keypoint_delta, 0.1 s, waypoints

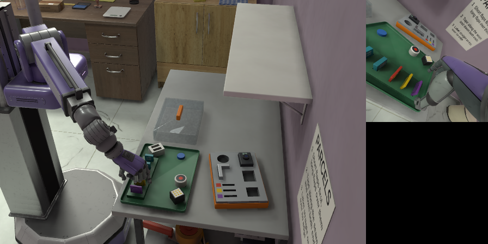R -159 914 904, 0 100 0, 98 0 -20, 49, tips 15 2 122, 15 94 121, 6 37 87, -8 32 78, -18 32 70. Base. Camera 997, 0 59 80, 100 0 0

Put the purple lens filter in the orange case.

R498509499499499501498500499t500499500i500500500m500500500r500500500l500500500 B500500500
